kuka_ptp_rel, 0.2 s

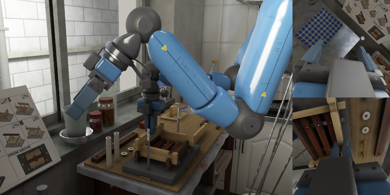R joints -30 21 80 0 -101 -57, 494 34 122, 0 0 -100, 100 -5 0, 11. L joints 31 8 131 -1 -99 0, 475 465 335, 55 34 -76, 53 -85 0, 94. Torso joints 800. Base. Camera 97 915 496, 41 -88 -24, -90 -43 1

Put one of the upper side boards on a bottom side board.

R: PTP_REL {A1 -0.05, A2 -0.02, A3 -0.84, A4 -0.01, A5 0.86, A6 0.04}
R: GRIP(0.2)
